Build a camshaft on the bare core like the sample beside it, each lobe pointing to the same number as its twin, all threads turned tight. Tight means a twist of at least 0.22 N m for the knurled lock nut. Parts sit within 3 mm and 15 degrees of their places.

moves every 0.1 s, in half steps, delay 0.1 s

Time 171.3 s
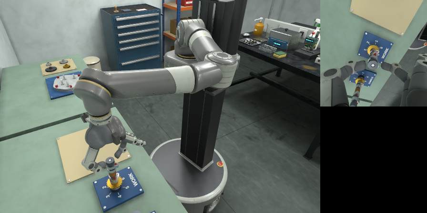C535 R456634365500600500567500575044t500466659i530621660m500533661r470622660e544575408

R506444512
R513430524i500501499
R519424536t500499500r500504496
R525432543
R525446545e536460513
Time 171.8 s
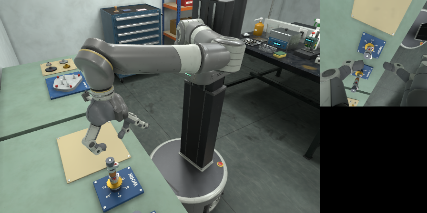C535 R460616373500600499566501575049t500463659i530625657m500535661r470622659e551561410

R521464539e528472511
R515476528e520480508
R509484520
R508490516
hold
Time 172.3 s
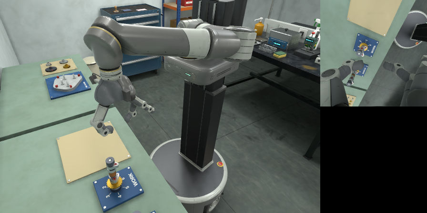C535 R464610380500600499567500575049t500463659i530625657m500535661r470622659e556556412

hold
hold
hold
hold
hold
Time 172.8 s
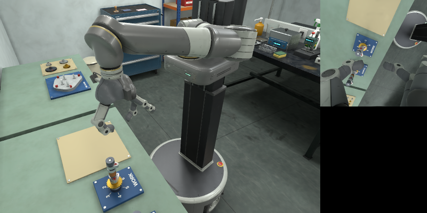C535 R464610380500600500567500575049t500463659i530625657m500535661r470622659e556556412

hold
hold
hold
hold
hold
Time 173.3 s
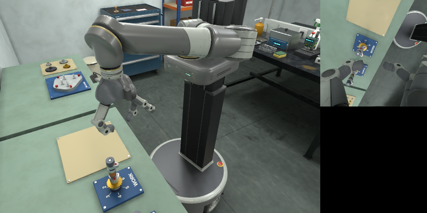C535 R464610380500600500567500575049t500463659i530625657m500535661r470622659e556556412

done
